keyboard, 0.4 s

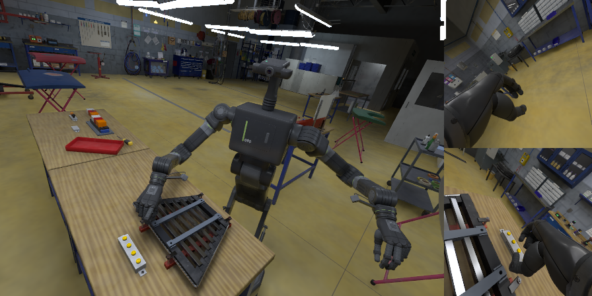R -180 632 595, -2 96 -27, -12 -27 -95, 16, tips 17 25 106, 17 68 107, 6 44 74, -10 40 66, -22 39 59. L 616 544 454, -8 93 -36, 19 37 91, 23, tips 16 -28 125, 24 -65 126, 6 -65 125, -10 -40 66, -22 -39 60. Base. Camera 1587, 7 43 90, 99 -15 0

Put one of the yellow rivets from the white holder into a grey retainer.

R> a64 f20 s16 i11 e12 l3 x1 index 0 0 1 middle 0 0 1 L> x1
